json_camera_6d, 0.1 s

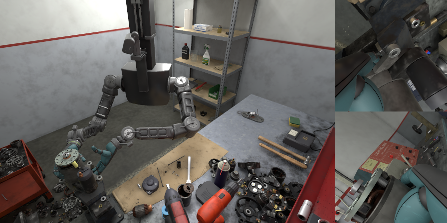R -412 236 749, 73 36 -57, -68 42 -60, 87, tips 14 -2 125, 21 104 125, 4 95 126, -13 96 122. L -356 237 788, -71 10 -70, 22 -91 -35, 96, tips 15 36 106, 21 -133 105, 4 -134 105, -13 -131 104. Base. Camera 1768, -2 -83 -56
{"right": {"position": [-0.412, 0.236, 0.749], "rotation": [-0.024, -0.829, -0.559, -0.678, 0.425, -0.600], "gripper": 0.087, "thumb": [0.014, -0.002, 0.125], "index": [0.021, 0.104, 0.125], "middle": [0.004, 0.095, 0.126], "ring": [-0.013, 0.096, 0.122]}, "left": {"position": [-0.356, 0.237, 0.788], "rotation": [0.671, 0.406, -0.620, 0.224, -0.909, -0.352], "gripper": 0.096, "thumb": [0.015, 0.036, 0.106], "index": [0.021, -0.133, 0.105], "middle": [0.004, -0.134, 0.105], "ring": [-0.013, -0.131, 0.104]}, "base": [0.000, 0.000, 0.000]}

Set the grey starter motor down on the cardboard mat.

{"right": {"position": [-0.409, 0.226, 0.743], "rotation": [-0.018, -0.832, -0.554, -0.676, 0.418, -0.606], "gripper": 0.072, "thumb": [0.014, 0.032, 0.125], "index": [0.021, 0.083, 0.129], "middle": [0.005, 0.081, 0.125], "ring": [-0.013, 0.090, 0.123]}, "left": {"position": [-0.361, 0.227, 0.775], "rotation": [0.671, 0.405, -0.621, 0.238, -0.911, -0.337], "gripper": 0.096, "thumb": [0.015, 0.036, 0.107], "index": [0.021, -0.130, 0.107], "middle": [0.005, -0.128, 0.110], "ring": [-0.013, -0.130, 0.105]}, "base": [0.000, 0.000, 0.000]}
